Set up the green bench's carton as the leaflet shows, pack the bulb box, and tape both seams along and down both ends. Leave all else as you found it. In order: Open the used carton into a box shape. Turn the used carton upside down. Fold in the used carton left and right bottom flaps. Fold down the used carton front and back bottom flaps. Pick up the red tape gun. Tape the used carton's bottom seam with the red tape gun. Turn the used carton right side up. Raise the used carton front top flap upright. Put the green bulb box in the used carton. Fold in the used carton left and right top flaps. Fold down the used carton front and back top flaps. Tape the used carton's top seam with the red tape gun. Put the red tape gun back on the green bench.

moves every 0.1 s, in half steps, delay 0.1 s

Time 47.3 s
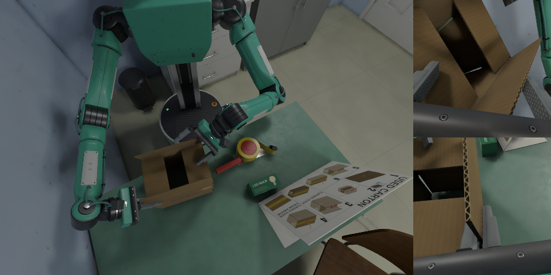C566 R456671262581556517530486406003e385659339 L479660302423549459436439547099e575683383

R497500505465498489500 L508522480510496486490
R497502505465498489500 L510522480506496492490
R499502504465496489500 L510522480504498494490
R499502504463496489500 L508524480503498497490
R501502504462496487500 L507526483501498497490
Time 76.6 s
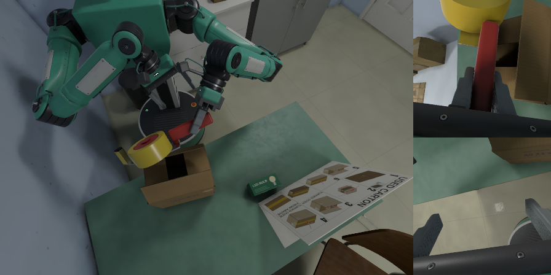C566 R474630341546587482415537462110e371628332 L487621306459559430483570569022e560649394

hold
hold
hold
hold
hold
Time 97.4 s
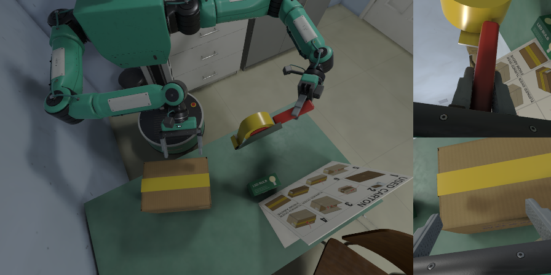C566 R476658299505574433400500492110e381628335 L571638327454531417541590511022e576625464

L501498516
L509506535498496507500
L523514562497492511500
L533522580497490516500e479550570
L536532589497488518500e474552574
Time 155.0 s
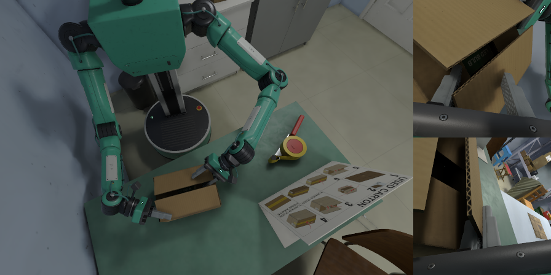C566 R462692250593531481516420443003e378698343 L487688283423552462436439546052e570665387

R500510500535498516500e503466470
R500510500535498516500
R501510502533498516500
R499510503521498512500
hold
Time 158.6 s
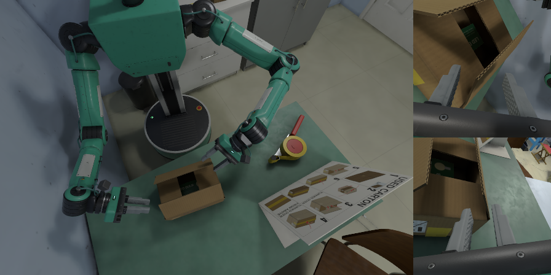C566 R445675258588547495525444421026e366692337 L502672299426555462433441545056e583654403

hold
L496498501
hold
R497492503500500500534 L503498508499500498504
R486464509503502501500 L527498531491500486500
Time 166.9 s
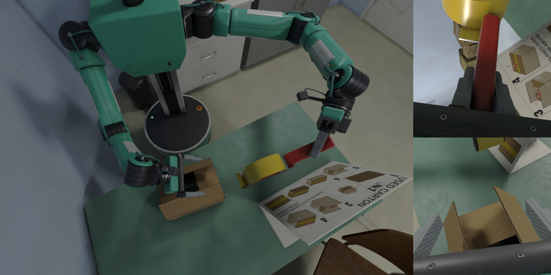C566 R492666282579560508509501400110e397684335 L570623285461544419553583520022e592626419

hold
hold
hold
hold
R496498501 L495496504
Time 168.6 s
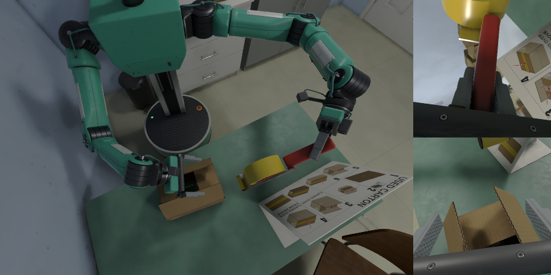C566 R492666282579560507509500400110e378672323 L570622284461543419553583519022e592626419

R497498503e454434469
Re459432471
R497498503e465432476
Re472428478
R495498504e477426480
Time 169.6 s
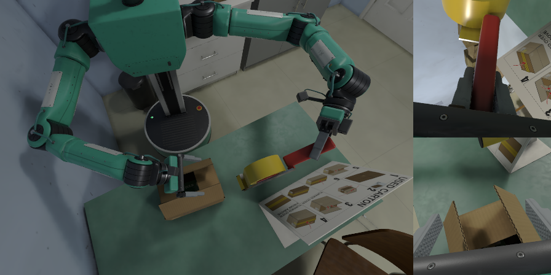C566 R492666282580560507509500400110e363642314 L570622284461543419553583519022e592626419

hold
R500522500 L453488497494498496500
R504546499500498500500 L408480490491496486500
R501558497 L389478488491496484500e492482471
R497558499 L389476490491498486500e491480467
R497556503501500496500 L392478492491498486500
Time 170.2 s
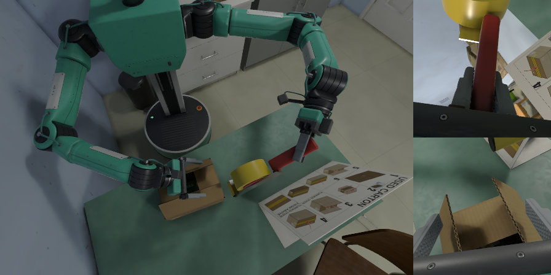C566 R493677281579560508510500400110e364649315 L549619281471543414563576517022e591622414

R497556505 L392478492491496486500
R497554503501502496500 L393480489489496487500
R497554503500502494500 L393482489489496487500
R496548501501504496500 L393482489491496486500
R497544499501508497500 L395480488491498486500e466484429
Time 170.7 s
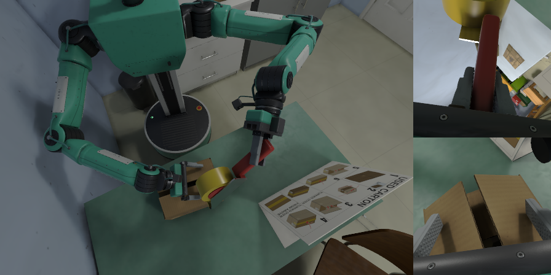C566 R493688281583555507509500400110e363659318 L521615278483539410574566515022e585618398

R497536499503520501500 L394480487491498484500e458478423
R496528501501532504500 L395478488491496484500e450478420
R496522501501536504500 L393480489491496486500e444478420
R496522501502536506500 L395478488489496487500
R496522501502538506500 L397478488489496485500
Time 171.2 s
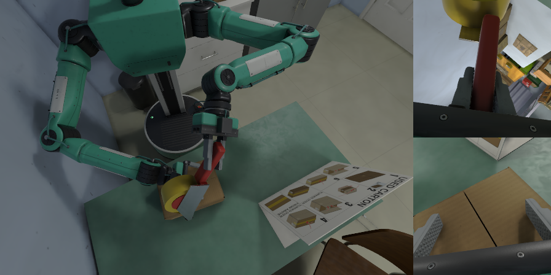C566 R493690281584553488485500401110e359654317 L495610275493535407582555514022e571611376

R497522503502538506500 L398480490491496484500
R499522503503538508500 L396478490491496484500
R498520501506538511500 L395478488491496484500
R497520499506538511500 L397480488489496485500
R497520499506538511500 L399482489491496486500
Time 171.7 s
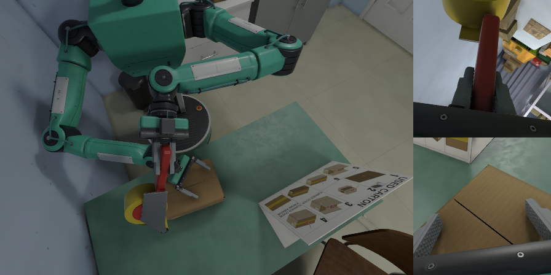C566 R492690281572556459450500413110e362662319 L464605270504527404591540515022e548603357

R497520499509534514500 L401496487501496485500
R497520499515528518500 L410510482510496486500
R499524498521520525500 L431530477520498489500
R500526500523514526500 L459544478530498494500
R501524502517508520500 L480552479535498497500
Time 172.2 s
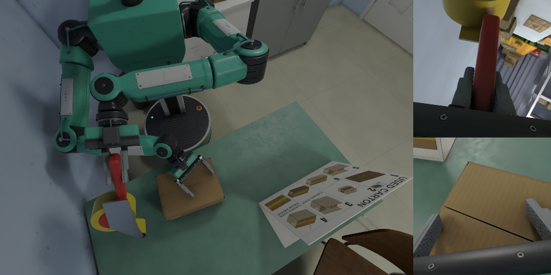C566 R492690280554569451433500426110e373660318 L444610265511538408594526522022e523598347

L489550480534498499500
L490550482532498500500
L491552484532498500500
L493558485531498498500
L496564487529498499500
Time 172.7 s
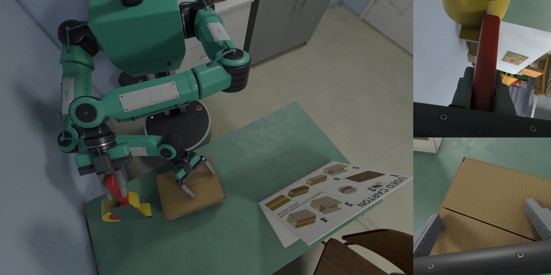C566 R492691280550573454432500427110e374659318 L440625260514567427594514531022e513603343

L500568494517498501500
L506568500507500502500
L510568505503500501500
L510562505
L506538504
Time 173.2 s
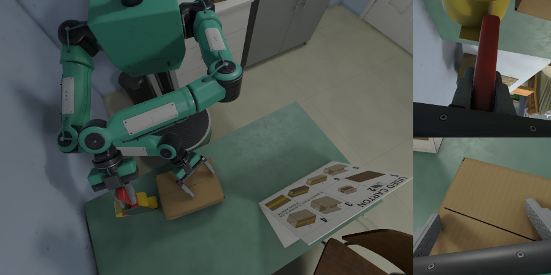C566 R492691280550573454432500427110e373659318 L441647258515575436594510533022e513612341

hold
L501498502
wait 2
L501496502
hold
L501496502503500501500
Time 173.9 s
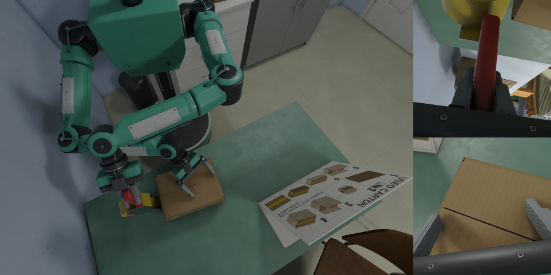C566 R492691280550573454432500427110e374659318 L441648259515575436594510533022e513612341

L505488509502502499500
L510474524
R499520503 L516472528500502500500
R499518503 L521482518501502497500
R499516503 L518494509501500496500
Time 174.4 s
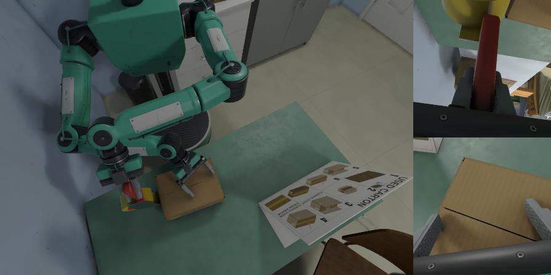C566 R492691280550573454432500427110e374659318 L443644263513576436594510531022e517610342

hold
R499514503
hold
hold
L511490503
L514480504502500493500
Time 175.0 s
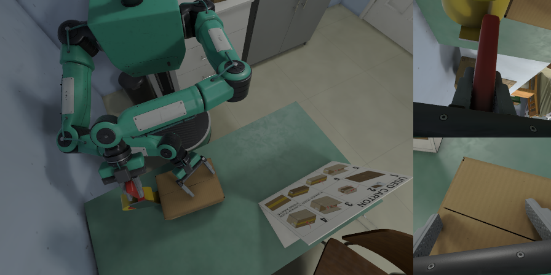C566 R492691280550573454432500427110e374658318 L444643263513576436594511532022e518610343

L516468505502500493500
L516460505502500493500
L516458505503500495500e496486501
Re504496499 L519460506501500496500
L540470514498500507500
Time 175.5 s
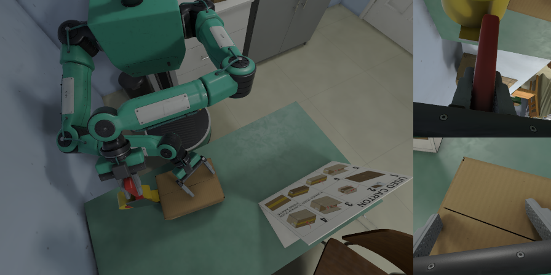C566 R492691280550573454432500427110e374658317 L446634264510576435594514531022e521607344

L566480520494500519500
L580492524491500524500
L578502525493498523500
L573510524495498523500
L569514523496498520500
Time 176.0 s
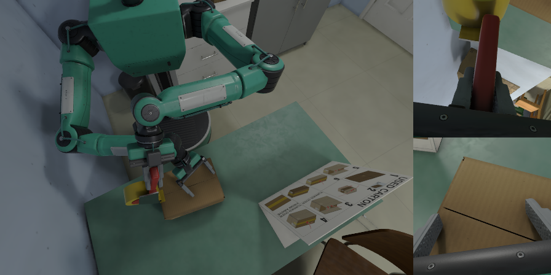C566 R492691280550574454432500427110e373657317 L464632270491569428586541529022e547615355

L566512522497500511500
L561510520499500504500
L540510514
hold
hold
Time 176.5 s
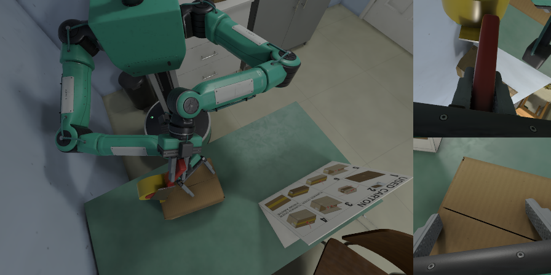C566 R492691280550574454432500427110e373657317 L476632274484565426582551527022e560620363

hold
hold
R496494506503506503500
R493476511503510503500
R488472521501520502500
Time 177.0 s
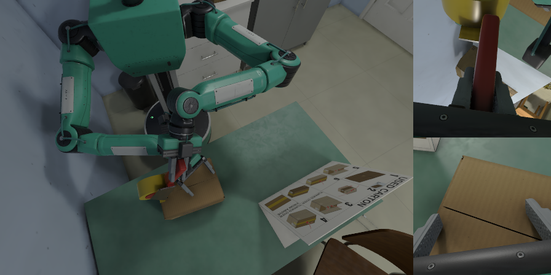C566 R492689281547575453429501429110e374656317 L476633274484566426582551527022e560620363

R480484530498530501500
R475496533499532498500
R475498532500534500500 L505510503
R477498531500534500500 L537516509499500503500
R478500535500532500500 L574522520497500511500
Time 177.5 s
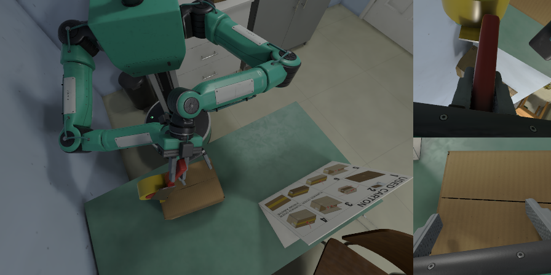C566 R486687289531574441411501454110e377659318 L478633274482564425580553526022e563622366

R483508531501528502500 L595526525497498516500
R487514523499520503500e515496499 L593524526496498514500
R489522512500512500500e504482494 L587526526496500514500
R492526503e499490496 L583528527496500514500
R496518501500500500500 L585528529496498514500
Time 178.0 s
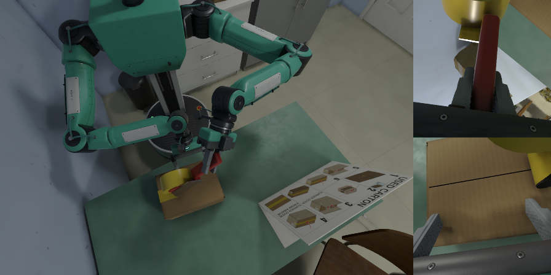C566 R483690294521574436405500469110e379657318 L505639282470554421568570522022e581632390

L587528528498498513500
L587530526496500514500
L585530527496498512500
L585530529497498511500
L585530529497500511500
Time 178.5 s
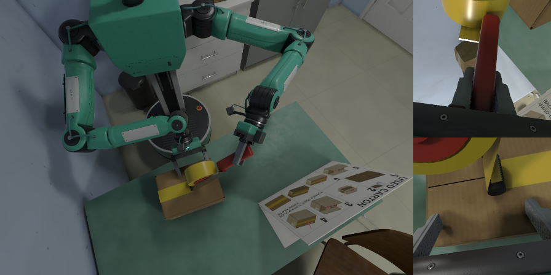C566 R483690294521573436405500469110e379657318 L526646289462544419555581518022e590636415

L585530527497498509500
L584528525497498509500
L573524524500498506500
L559516520501498502500
L533508510
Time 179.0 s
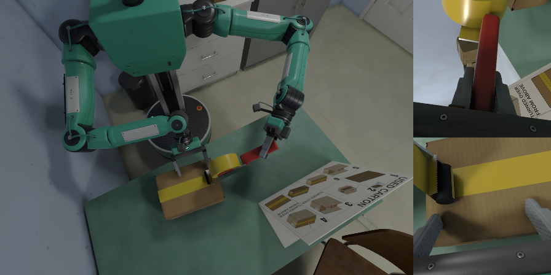C566 R483690294521573436405500469110e379657318 L547652296457535417544589515022e593636432

hold
L498502501
hold
hold
hold
L509502503
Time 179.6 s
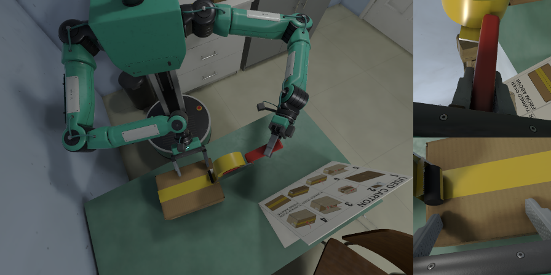C566 R483690294521573436405500469110e379657318 L548652297457535417544589515022e593636433

L521502508
L527504510503500495500
L526506508501500496500
L521506508501500497500
L517508507500500500500
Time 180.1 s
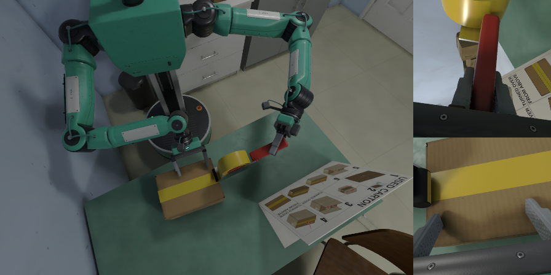C566 R483690294521573436405500469110e379657318 L555653299457536417544588515022e593636436

L512508504
L509508503497500505500
L501510502498500507500
L491506499
L484502497498500507500
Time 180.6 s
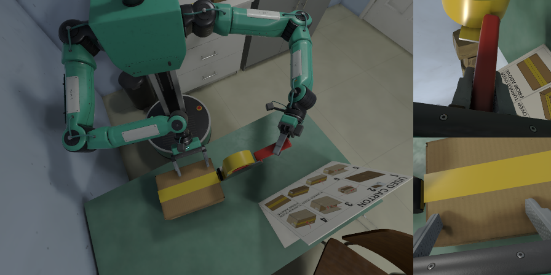C566 R483690294521574436405500469110e379657318 L557657300457535417544589515022e593637437

L482500497498500507500
L487498498498500507500
hold
hold
hold
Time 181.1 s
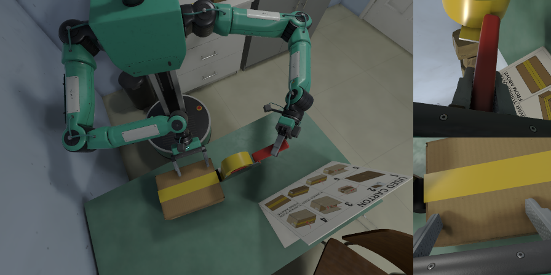C566 R483690294521574436405500469110e379657317 L556658299457535417544589515022e593637437

L487498498
L485502499
L485514499
L484524497e499508490
L486530496e498510488
L487528498e497518491
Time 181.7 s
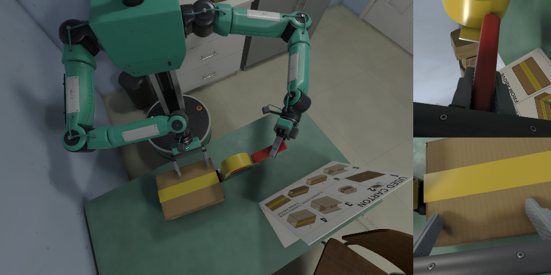C566 R483690294521574436405500469110e379657317 L556663299458536417544588515022e593637437

L487516498e497518492
Le497516492
hold
hold
L487494498
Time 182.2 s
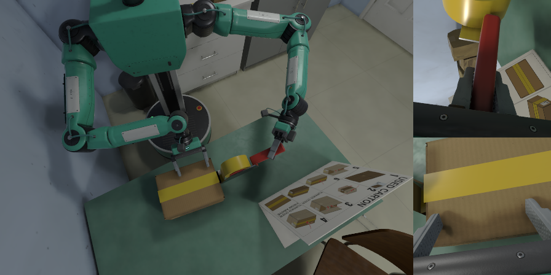C566 R483690294521574436405500469110e379657318 L556667299457535417544588515022e593638436

hold
L484492497
L475480494502502499500
L463464491504502488500
L451448487506502481500
L444444485507502477500
